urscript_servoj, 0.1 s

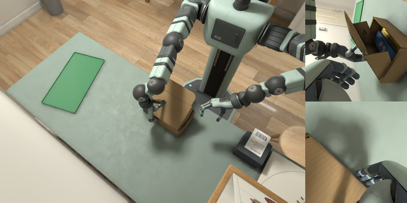R joints 100 -7 31 21 66 -72 -41, 577 -98 939, -67 27 -69, 72 -1 -69, 81, tips 13 -15 100, 18 89 104, 3 90 106, -10 90 102. L joints 133 51 46 120 18 -2 -107, 514 119 1028, 52 -5 -85, -16 97 -16, 60, tips 12 -3 105, 18 -75 105, 3 -75 105, -10 -76 102. Torso joints 720. Base. Camera 967 148 1878, -39 -28 -88, -55 84 -3
servoj([1.7387, -0.1197, 0.5431, 0.3712, 1.1578, -1.2580, -0.7191]) # right
rq_move(0) # right
set_thumb([0.013, -0.015, 0.100]) # right
set_index([0.018, 0.089, 0.104]) # right
set_middle([0.003, 0.090, 0.106]) # right
set_ring([-0.010, 0.090, 0.102]) # right
servoj([2.3232, 0.8916, 0.8061, 2.0941, 0.3078, -0.0332, -1.8695]) # left
rq_move(67) # left
set_thumb([0.012, -0.003, 0.105]) # left
set_index([0.018, -0.075, 0.105]) # left
set_middle([0.003, -0.075, 0.105]) # left
set_ring([-0.010, -0.076, 0.102]) # left
set_torso([0.720])
set_base([0.000, 0.000, 0.0000])

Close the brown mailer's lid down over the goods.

servoj([1.7393, -0.1210, 0.5476, 0.3695, 1.1646, -1.2532, -0.7242]) # right
set_thumb([0.012, -0.014, 0.101]) # right
set_index([0.018, 0.089, 0.105]) # right
servoj([2.3873, 0.7536, 0.8666, 2.0273, 0.4647, -0.1040, -1.5024]) # left
set_thumb([0.013, -0.004, 0.105]) # left
set_middle([0.003, -0.076, 0.105]) # left
set_base([0.000, 0.000, 0.0005])
